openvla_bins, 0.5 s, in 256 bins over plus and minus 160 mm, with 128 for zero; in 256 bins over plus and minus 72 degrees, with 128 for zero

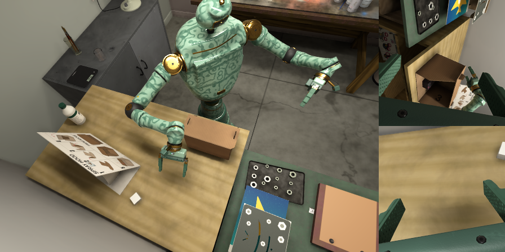R -83 219 961, -10 94 32, -96 -17 20, 110. L 581 -119 1008, -51 84 16, -39 -6 -92, 108. Base. Camera 1114, -12 -46 -88

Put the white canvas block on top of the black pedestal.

53 177 170 130 141 156 255 128 128 128 128 128 128 251 128 128 128
